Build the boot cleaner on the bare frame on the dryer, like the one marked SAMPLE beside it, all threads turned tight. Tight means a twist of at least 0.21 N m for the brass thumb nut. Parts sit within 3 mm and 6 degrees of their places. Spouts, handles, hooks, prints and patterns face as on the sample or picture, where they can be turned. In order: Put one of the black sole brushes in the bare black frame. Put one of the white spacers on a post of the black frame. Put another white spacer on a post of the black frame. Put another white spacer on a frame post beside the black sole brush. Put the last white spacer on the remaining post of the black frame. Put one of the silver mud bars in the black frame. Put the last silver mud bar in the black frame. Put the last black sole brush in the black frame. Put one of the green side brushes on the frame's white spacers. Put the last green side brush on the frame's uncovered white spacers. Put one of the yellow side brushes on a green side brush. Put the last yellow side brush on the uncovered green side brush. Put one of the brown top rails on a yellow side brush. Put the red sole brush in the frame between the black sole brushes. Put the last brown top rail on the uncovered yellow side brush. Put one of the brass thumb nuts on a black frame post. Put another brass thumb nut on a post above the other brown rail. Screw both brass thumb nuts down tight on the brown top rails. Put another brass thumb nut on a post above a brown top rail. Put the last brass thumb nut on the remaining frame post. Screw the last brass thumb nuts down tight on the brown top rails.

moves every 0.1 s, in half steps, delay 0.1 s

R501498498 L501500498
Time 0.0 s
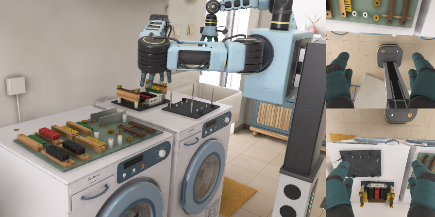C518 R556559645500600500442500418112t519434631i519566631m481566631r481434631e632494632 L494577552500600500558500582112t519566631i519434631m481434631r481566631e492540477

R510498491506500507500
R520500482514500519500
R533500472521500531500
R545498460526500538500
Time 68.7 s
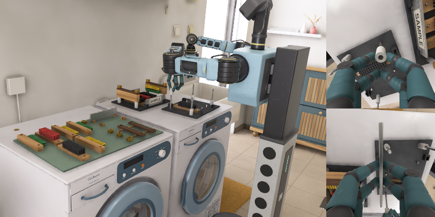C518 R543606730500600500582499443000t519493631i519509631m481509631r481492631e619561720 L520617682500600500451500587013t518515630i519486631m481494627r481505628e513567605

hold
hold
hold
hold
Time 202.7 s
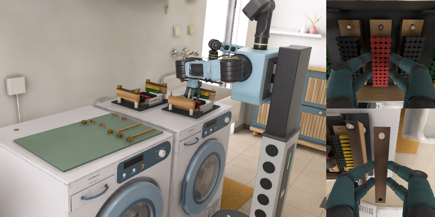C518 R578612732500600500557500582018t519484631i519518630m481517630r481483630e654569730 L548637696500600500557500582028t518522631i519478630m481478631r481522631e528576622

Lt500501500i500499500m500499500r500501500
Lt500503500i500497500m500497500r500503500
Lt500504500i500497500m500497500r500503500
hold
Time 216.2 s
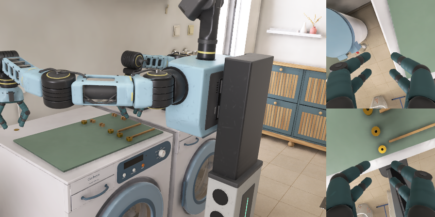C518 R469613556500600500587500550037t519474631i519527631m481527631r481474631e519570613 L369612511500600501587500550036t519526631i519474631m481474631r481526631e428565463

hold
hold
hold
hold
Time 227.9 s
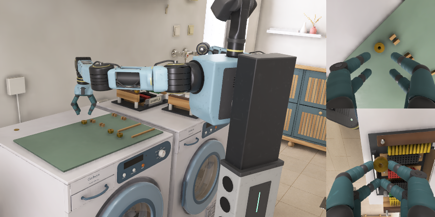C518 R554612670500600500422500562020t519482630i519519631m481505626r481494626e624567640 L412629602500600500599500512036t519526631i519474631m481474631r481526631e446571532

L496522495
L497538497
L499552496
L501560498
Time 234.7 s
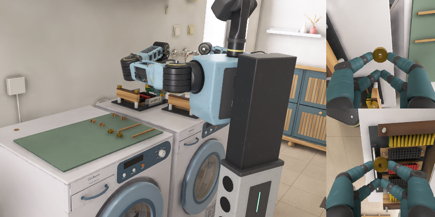C518 R557612674500600499421500561020t519482630i519519631m481505626r481494626e625567640 L497612639500600499428499431021t519517631i519480631m481494627r481506627e470568569

hold
hold
Lt500486495i500526488
hold
R499496496 L499500496
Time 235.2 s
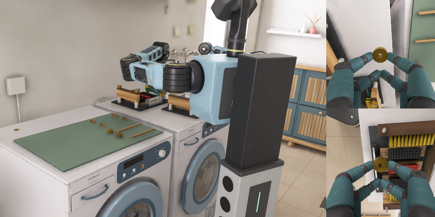C518 R557612674500600499421500561020t519482630i519519631m481505626r481494626e625567640 L497612639500600500428500431021t519517631i519481631m481494627r481506627e469569569

L497500497
hold
R499498496
hold
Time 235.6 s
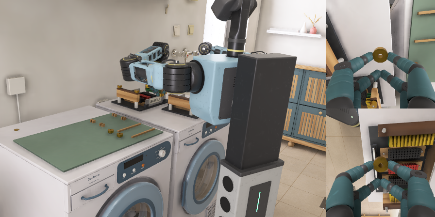C518 R557612674500600500421500561020t519482630i519519631m481505626r481494626e625567640 L497612639500600500428500431021t519518631i519481631m481494627r481506627e469569568

hold
B501498502
B502492505
B505483511
B508473517
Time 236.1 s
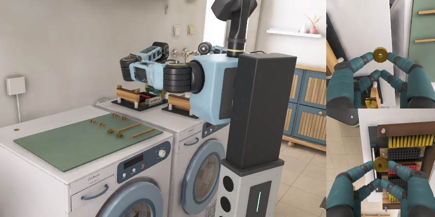C518 R556611676501600500420501560020t519482630i519519631m481505626r481494626e626567643 L497612640500600500429500430021t519518631i519481631m481494627r481506627e471569569

B512464523
B514456528
B516449532
B518444536
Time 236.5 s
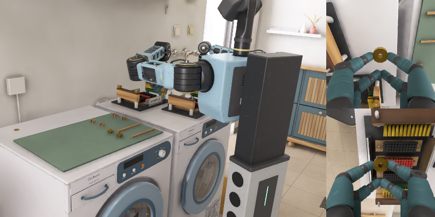C518 R558612688500600500415501553020t519482630i519519631m481505626r481494626e629567660 L501612648500600500435500424021t519518631i519481631m481494627r481506627e480569575

B520440539
L501498498 B521437541
B522435541
B522435541
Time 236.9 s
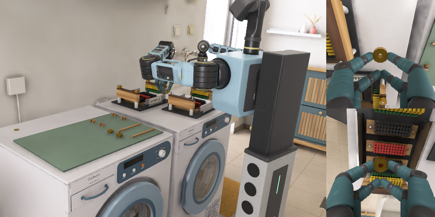C518 R557612703500600500410500545020t519482630i519518631m481505626r481494626e631567687 L505612658500600500442500418021t519518631i519481631m481494627r481506627e493569584

B521437540
B520440539
B519444536
B517449533
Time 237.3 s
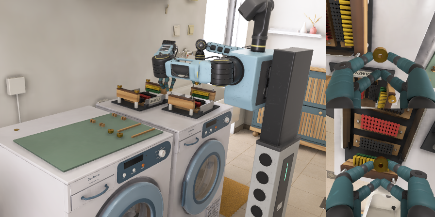C518 R556612722500600499406500534020t519482630i519518631m481505626r481494626e630567712 L509612670500600500452500412021t519518631i519481631m481494627r481506627e505569595

B514456529
B511463524
L500498494500500500500 B508472518
B506481512
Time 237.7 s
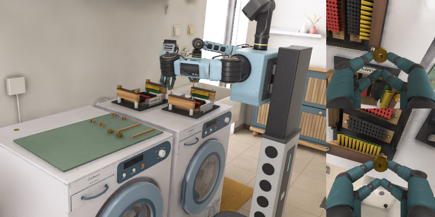C518 R553612733500600499404501527020t519482630i519518631m481505626r481494626e628567728 L510612678500600500459500409021t519518631i519481631m481494627r481506627e511569602

B503491506
hold
hold
hold
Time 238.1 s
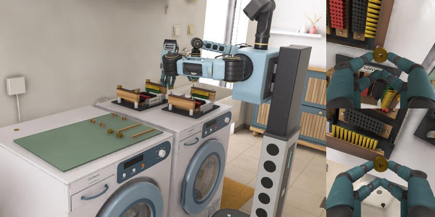C518 R552612735500600500403501525020t519482630i519518631m481505626r481494626e627567731 L510612680500600500461500408021t519518631i519481631m481494627r481506627e512569604

hold
hold
hold
Rt500513496i500475488
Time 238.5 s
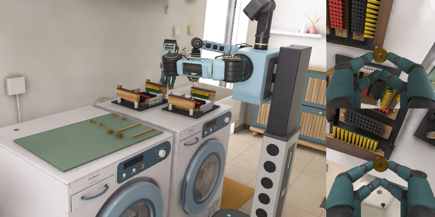C518 R552612735500600500403500525020t519482630i519518631m481505626r481494626e628567731 L510612680500600500461500408021t519518631i519481631m481494627r481506627e512569604

hold
hold
hold
R504502501t500515495i500477490 L504504501
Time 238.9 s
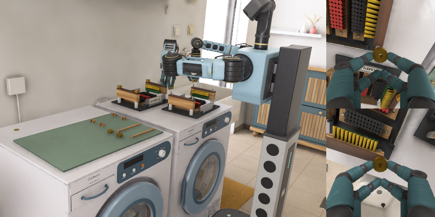C518 R552612735500600500403500525020t519481631i519517630m481505626r481494626e628567731 L510612680500600500461500408021t519518631i519481631m481494627r481506627e512569604

R508506506 L506510507500502500500
R510514505500502500500 L508516506
R510518505 L506518505
R507516502 L504514501
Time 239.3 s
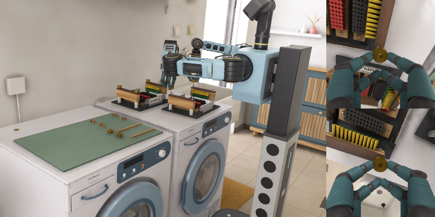C518 R553613736500600500403501525020t519481631i519518630m481505626r481494626e629568731 L511613681500600500460500408021t519518631i519481631m481494627r481506627e513569605

hold
R501502498
hold
hold
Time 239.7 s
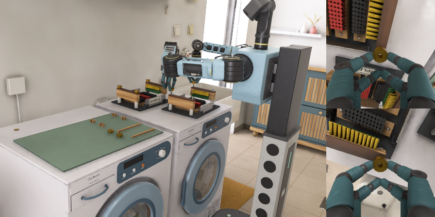C518 R553615737500600500403500526020t519482631i519518630m481505626r481494626e629568731 L511615681500600500460500408021t519518631i519481631m481494627r481506627e513570605

R501500496
L501502498
R501502496
R501504498 L501506498
R501508498 L501508498
R501510498 L501510496
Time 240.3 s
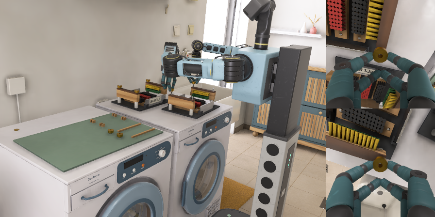C518 R553616737500600499403501526020t519482631i519518630m481505626r481494626e629569731 L511616681500600500460500408021t519518631i519481631m481494627r481506627e513570605

R501510498 L501510496
R501508498
L501504498
hold
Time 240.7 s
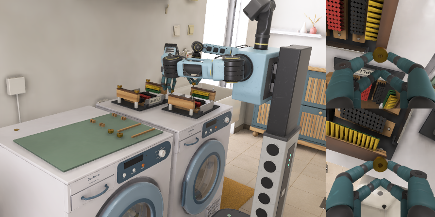C518 R553618737500600499403501526020t519481631i519518630m481505626r481494626e629569731 L511617681500600500460500408021t519518631i519481631m481494627r481506627e513571605

hold
hold
R501502498t500514495i500479491m500493497r500507497 L501502496t500487496i500525489m500507497r500493497
R501506498t500512496i500481492m500495498r500505498 L501508496t500488497i500523490m500505498r500495498
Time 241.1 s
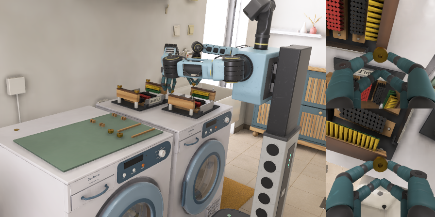C518 R553618737500600500403501526020t519481631i519518630m481506626r481494627e629569731 L511618681500600500460500408021t519518631i519481631m481494627r481506627e513571605

R501510498t500511496i500483493m500496498r500504498 L501510496t500489497i500521491m500503499r500497499
R501510496t500508498i500487496m500497499r500503499 L501512496t500492498i500516494m500502499r500498499
R501508496t500503500i500496499m500499500r500501500 L501508496t500497499i500505499m500501500r500499500
Rt500499500i500501500m500501500r500499500 Lt500501500i500499500m500499500r500501500
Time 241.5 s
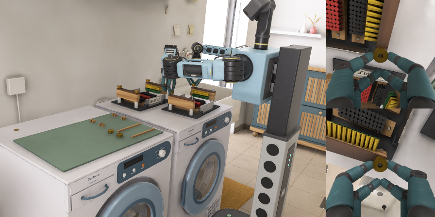C518 R553620737500600499403500526022t519480632i519518631m481506627r481493627e630570731 L511620681500600500460500408023t518519632i519480631m481493627r481507627e513572605

Rt500497500i500503500m500503500r500497500 Lt500503500i500497500m500497500r500503500
Rt500495500i500505500m500505500r500495500 Lt500505500i500496500m500495500r500505500
Rt500494499i500507500m500512502r500489502 Lt500506499i500494499m500488502r500512502
R501498498t500497500i500504500m500513503r500488503 Lt500503499m500487503r500513503
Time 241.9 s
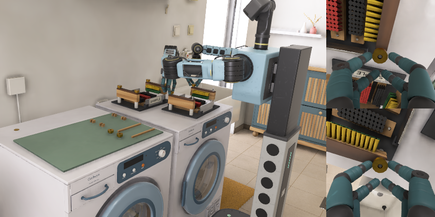C518 R553620737500600499403501526033t519475631i519524631m481514628r481486628e630570731 L511620681500600500460500408034t518525631i519475631m481486628r481514628e513572605

Ri500501500m500511503r500489503 Li500499500m500489503r500511503
Rt500505500i500496500m500502502r500498502 Lt500495500i500505500m500499502r500502502
R500498494 L505500496i500504500m500502501r500498501
R499498488t500505500i500496500 L511500495t500495500i500505500
